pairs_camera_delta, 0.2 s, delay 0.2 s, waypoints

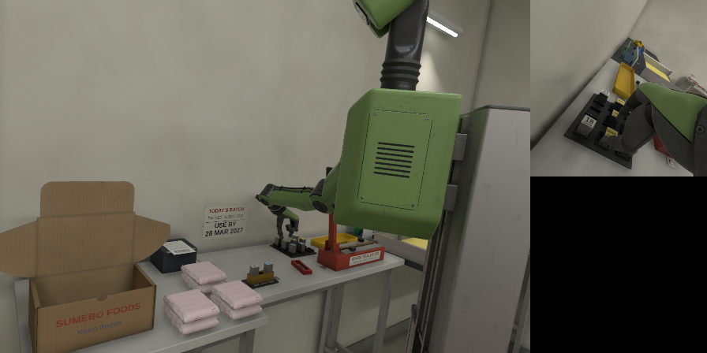R 88 245 1444, -5 97 25, 83 -10 55, 16, tips 15 25 124, 15 68 125, 7 43 74, -10 40 66. Base. Camera 491, 11 -99 -13

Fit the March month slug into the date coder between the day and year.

position x=-2 y=+14 z=+1 rotation rx=+0.2 ry=+0.1 rz=-0.3 grip=+1 thumb thumb_x=+0 thumb_y=-1 thumb_z=+0 index index_x=+0 index_y=+0 index_z=+0 middle middle_x=+0 middle_y=+0 middle_z=-1 ring ring_x=+0 ring_y=+0 ring_z=+0 | base forward=+0 left=+0 turn_left=+0.0
